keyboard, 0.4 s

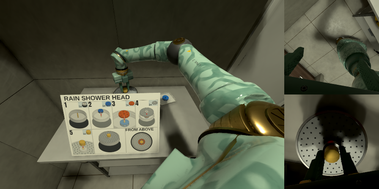R -111 407 505, 1 100 0, 89 -1 46, 31. L -470 195 -132, 0 100 0, 76 0 66, 110. Base. Head -41 42. Camera 546, 0 67 74, 100 0 0

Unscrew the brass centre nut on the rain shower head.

R> e1 z12
